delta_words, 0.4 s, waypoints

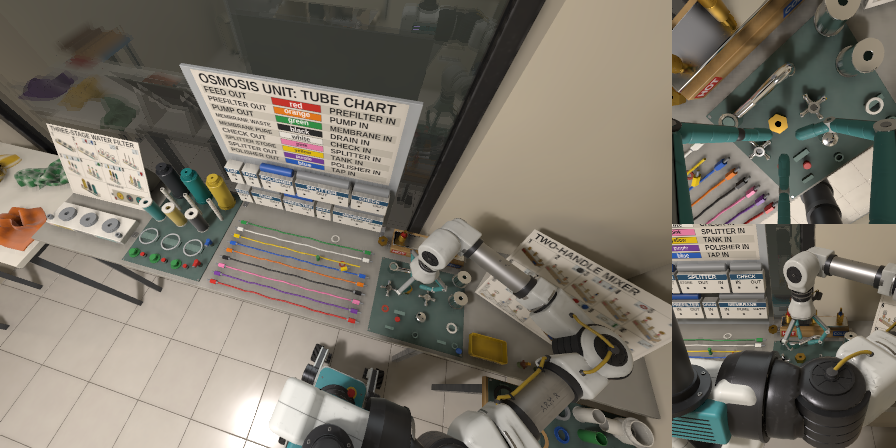R 257 907 289, 2 100 0, 8 0 -100, 34, tips 0 -23 167, 20 12 167, -20 12 167. Base. Camera 972, 0 86 51, 100 1 0

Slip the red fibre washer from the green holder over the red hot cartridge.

R left 37 down 19 near 26 cw 29t500500500i499500500m500500500 B500500500
